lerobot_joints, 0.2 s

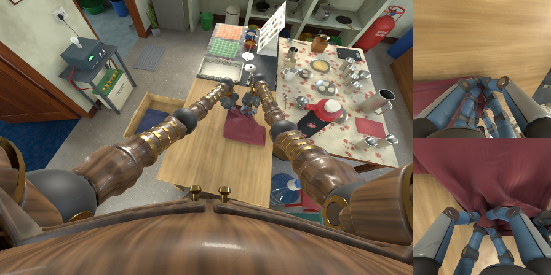R joints 15 41 -31 44 20 -83 -28, 794 -283 135, -4 0 -100, 83 55 -3, 20, tips 0 -21 176, 27 -1 176, 4 19 176, 5 -2 177. L joints -20 48 -23 30 23 -60 -117, 815 -150 153, 20 -21 -96, 83 56 5, 7, tips 0 11 179, 9 1 181, -1 -16 179, -13 -1 180. Torso joints 538. Base. Camera 100 0 1077, 44 2 -90, 4 -100 0
{"right_j1.pos": 15.5, "right_j2.pos": 41.5, "right_j3.pos": -30.7, "right_j4.pos": 43.9, "right_j5.pos": 20.3, "right_j6.pos": -83.4, "right_j7.pos": -28.0, "right_grip.pos": 10, "right_thumb_x.pos": 0.0, "right_thumb_y.pos": -21.4, "right_thumb_z.pos": 175.7, "right_index_x.pos": 27.3, "right_index_y.pos": -0.7, "right_index_z.pos": 176.3, "right_middle_x.pos": 3.6, "right_middle_y.pos": 18.7, "right_middle_z.pos": 175.6, "right_ring_x.pos": 5.0, "right_ring_y.pos": -1.7, "right_ring_z.pos": 176.6, "left_j1.pos": -19.7, "left_j2.pos": 48.1, "left_j3.pos": -23.1, "left_j4.pos": 30.2, "left_j5.pos": 22.7, "left_j6.pos": -60.0, "left_j7.pos": -116.8, "left_grip.pos": 3, "left_thumb_x.pos": 0.0, "left_thumb_y.pos": 10.7, "left_thumb_z.pos": 179.3, "left_index_x.pos": 8.7, "left_index_y.pos": 0.6, "left_index_z.pos": 180.7, "left_middle_x.pos": -1.3, "left_middle_y.pos": -15.6, "left_middle_z.pos": 179.1, "left_ring_x.pos": -13.2, "left_ring_y.pos": -1.2, "left_ring_z.pos": 179.7, "t1.pos": 537.5, "forward.pos": 0.0, "left.pos": 0.0, "turn_left.pos": 0.0}

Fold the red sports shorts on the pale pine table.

{"right_j1.pos": 15.4, "right_j2.pos": 41.3, "right_j3.pos": -30.7, "right_j4.pos": 43.6, "right_j5.pos": 20.2, "right_j6.pos": -82.9, "right_j7.pos": -27.9, "right_grip.pos": 3, "right_thumb_x.pos": 0.0, "right_thumb_y.pos": -8.0, "right_thumb_z.pos": 168.7, "right_index_x.pos": 5.3, "right_index_y.pos": 0.3, "right_index_z.pos": 164.6, "right_middle_x.pos": -0.4, "right_middle_y.pos": -2.9, "right_middle_z.pos": 162.9, "right_ring_x.pos": 29.2, "right_ring_y.pos": 0.4, "right_ring_z.pos": 159.5, "left_j1.pos": -19.7, "left_j2.pos": 48.2, "left_j3.pos": -23.1, "left_j4.pos": 30.1, "left_j5.pos": 22.7, "left_j6.pos": -60.0, "left_j7.pos": -116.8, "left_grip.pos": 0, "left_thumb_x.pos": 0.0, "left_thumb_y.pos": -10.8, "left_thumb_z.pos": 165.2, "left_index_x.pos": -24.2, "left_index_y.pos": 0.3, "left_index_z.pos": 155.7, "left_middle_x.pos": -0.3, "left_middle_y.pos": 14.5, "left_middle_z.pos": 159.1, "left_ring_x.pos": 18.2, "left_ring_y.pos": 0.3, "left_ring_z.pos": 157.4, "t1.pos": 537.2, "forward.pos": 0.2, "left.pos": 0.1, "turn_left.pos": 0.0}
